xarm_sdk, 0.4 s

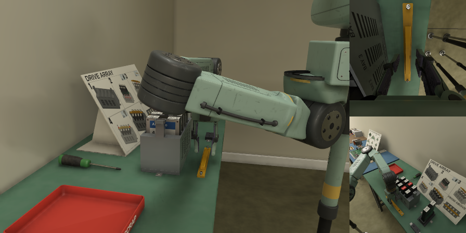R 477 -170 50, 0 -1 -100, -100 0 0, 40. Base. Camera 406 682 385, 19 -95 -27, -98 -20 1
arm.set_servo_cartesian([477.3, -169.7, 50.3, 179.8, -0.4, -90.0])
arm.set_gripper_position(280)
base.move(0.0, 0.0, 0.0)

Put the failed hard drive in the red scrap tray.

arm.set_servo_cartesian([482.4, -170.9, 155.5, 179.7, -0.3, -90.0])
